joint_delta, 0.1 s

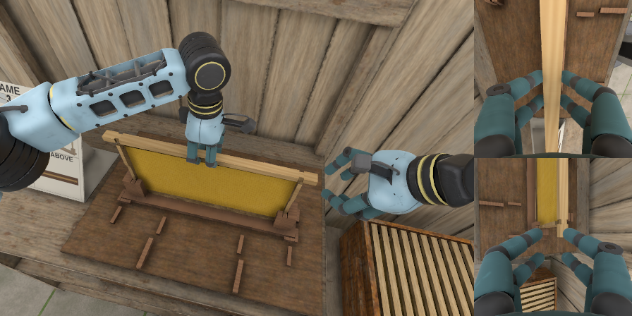R joints 81 78 -44 107 110 -93 29, 457 -305 331, 38 43 -82, 91 1 42, 24, tips 19 -20 131, 19 20 131, -19 20 131, -19 -20 131. L joints 108 -5 -86 51 102 -102 59, 514 -53 256, 1 0 -100, -100 -2 -1, 15, tips 19 15 130, 19 -17 131, -19 -17 131, -19 15 131. Torso joints 672. Base. Camera 189 -160 679, 62 8 -78, 22 -97 7

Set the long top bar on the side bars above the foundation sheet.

R500499500499500500500501t500500500i500500500m500500500r500501500 L497498499498498502498485t500481491i500532483m500530483r500469483 B500500500
